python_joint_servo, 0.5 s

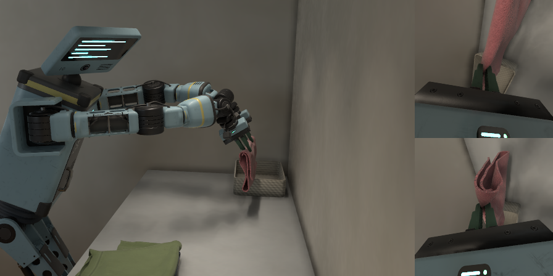R joints 114 -4 -89 38 77 -59 -39, 744 20 261, 56 21 -80, -83 16 -54, 8. L joints 122 13 -109 40 -85 57 -71, 778 188 262, 55 -2 -84, -82 18 -54, 7. Torso joints 453. Base. Camera 453 -1863 682, 7 98 -20, 100 -7 3
right.servo_j([1.994, -0.062, -1.549, 0.657, 1.339, -1.034, -0.686])
right.gripper.move(0.008)
left.servo_j([2.122, 0.220, -1.911, 0.697, -1.485, 0.999, -1.233])
left.gripper.move(0.007)
torso.move(0.453)
base.move(0.000, 0.000, 0.000)

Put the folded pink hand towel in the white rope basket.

right.servo_j([1.994, -0.064, -1.550, 0.655, 1.337, -1.033, -0.684])
right.gripper.move(0.006)
left.servo_j([2.122, 0.224, -1.911, 0.701, -1.487, 0.995, -1.232])
left.gripper.move(0.005)
base.move(0.032, 0.053, 0.015)
